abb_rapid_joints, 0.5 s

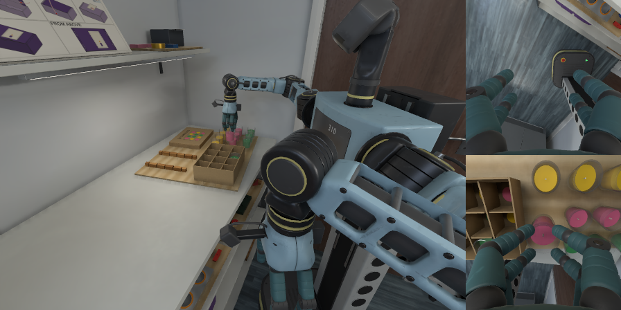R joints 80 101 -74 110 -86 95 -61, 353 -489 153, 1 0 -100, -33 -94 0, 21, tips 20 -18 130, 19 19 130, -19 18 130, -19 -19 130. L joints 122 89 -101 131 -75 106 -47, 331 330 209, 0 0 -100, 0 -100 0, 76, tips 19 46 131, 19 -46 131, -19 -46 131, -19 46 131. Torso joints 700. Base. Camera 423 533 555, -7 -87 -48, -100 8 1
T_ROB_R: MoveAbsJ [80.5,100.9,-73.6,110.0,-86.2,95.4,-61.3], vmax, fine, tool0;
T_ROB_R: g_MoveTo 20.8;
T_ROB_R: Set_thumb [19.6,-18.3,129.9];
T_ROB_R: Set_index [18.6,18.7,129.9];
T_ROB_R: Set_middle [-18.6,18.3,130.3];
T_ROB_R: Set_ring [-18.6,-18.9,130.3];
T_ROB_L: MoveAbsJ [122.0,89.4,-100.8,130.6,-75.4,105.7,-46.8], vmax, fine, tool0;
T_ROB_L: g_MoveTo 76.5;
T_ROB_L: Set_thumb [18.6,46.4,131.2];
T_ROB_L: Set_index [18.6,-46.3,131.0];
T_ROB_L: Set_middle [-18.6,-46.1,131.2];
T_ROB_L: Set_ring [-18.6,46.2,131.5];
Set_torso [700.4];
Set_base [0.0,0.0,0.0];

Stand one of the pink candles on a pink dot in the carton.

T_ROB_R: MoveAbsJ [85.1,100.9,-73.1,128.0,-81.8,98.9,-43.0], vmax, fine, tool0;
T_ROB_R: g_MoveTo 5.9;
T_ROB_R: Set_thumb [18.6,-4.8,124.9];
T_ROB_R: Set_index [18.6,-2.8,120.9];
T_ROB_R: Set_middle [-18.6,-3.1,120.7];
T_ROB_R: Set_ring [-18.6,3.6,120.7];
T_ROB_L: MoveAbsJ [121.9,89.3,-100.8,130.5,-75.5,105.6,-46.8], vmax, fine, tool0;
T_ROB_L: g_MoveTo 76.1;
T_ROB_L: Set_thumb [18.6,46.2,131.3];
T_ROB_L: Set_index [18.6,-46.0,131.1];
T_ROB_L: Set_middle [-18.6,-46.8,131.5];
T_ROB_L: Set_ring [-18.6,46.6,131.5];
